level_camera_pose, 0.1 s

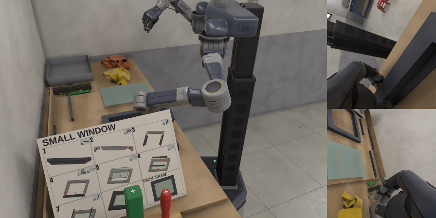R -97 416 1624, -42 90 9, -48 -14 -87, 4, tips 15 37 124, 24 56 125, 6 57 125, -10 40 66, -21 39 60. L -8 709 1032, -14 89 43, -95 1 -32, 24, tips 15 -27 124, 23 -66 126, 6 -66 125, -10 -43 56, -22 -41 51. Base. Camera 749, 0 51 86, 100 1 0
R476604656458590509452486413004t500500500i500500500m500500500r500500500l500500500 L498677508486589543405501468024t500500500i500500500m500500500r500500500l500500500 B500500500

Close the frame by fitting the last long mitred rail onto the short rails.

R476604656458590509452486413005t500499500 L498677508486589543405501468009t500492498i500504500m500503499l501500500
